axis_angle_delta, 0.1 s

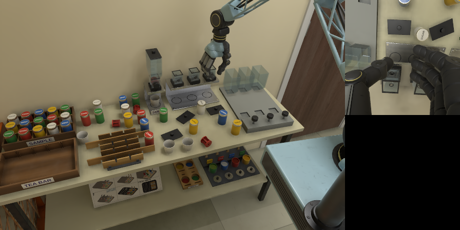R 819 160 227, 0 2 -100, -17 99 1, 35, tips 0 -30 176, 30 28 178, 0 28 178, -30 28 178. Base. Camera -280 600 962, 73 -15 -66, -19 -98 1

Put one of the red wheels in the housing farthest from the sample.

position: -5.2 1.9 -2.2; rotation: 0.26 0.20 0.94 2.1; gripper: 3.3; thumb: 0.0 0.1 0.0; index: 0.0 -0.1 0.0; middle: 0.0 0.0 0.0; ring: 0.0 -0.1 0.0
base: 0.0 0.0 0.0
